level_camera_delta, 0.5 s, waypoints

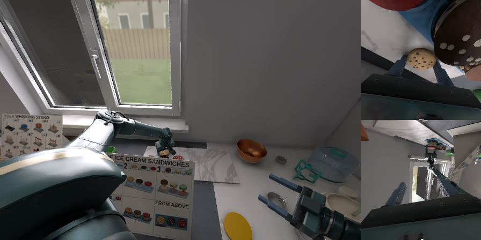R 302 409 241, -63 16 76, -70 30 -65, 80. L -109 594 597, -14 94 31, -90 1 -43, 69. Base. Head 39 30. Camera 619, 0 50 87, 100 0 0

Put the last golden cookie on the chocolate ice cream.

R499501501 L493446493500485500497 B500500500 E500500
